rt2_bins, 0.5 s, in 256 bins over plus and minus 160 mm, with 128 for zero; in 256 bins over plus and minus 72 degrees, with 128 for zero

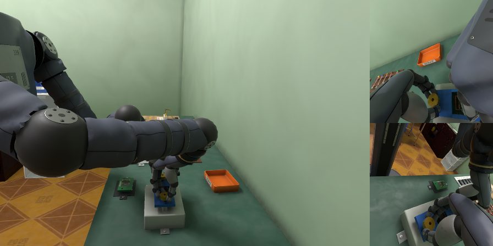R 510 -48 92, 0 0 -100, -67 74 0, 20, tips 15 30 124, 24 65 125, 6 64 125, -10 43 56, -22 42 50. L 498 72 91, 1 -1 -100, -83 -56 0, 20, tips 15 -30 124, 24 -65 125, 6 -64 125, -10 -43 56, -22 -42 51. Base. Camera 519 -660 446, 6 97 -24, 100 -5 4

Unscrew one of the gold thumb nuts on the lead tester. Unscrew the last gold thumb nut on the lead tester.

0 128 128 127 127 128 81 184 128 113 131 129 137 130 128 137 130 128 128 128 128 128 128 130 127 129 129 129 81 183 125 142 131 129 119 130 128 122 129 128 128 128 128 128 128 128 128 128
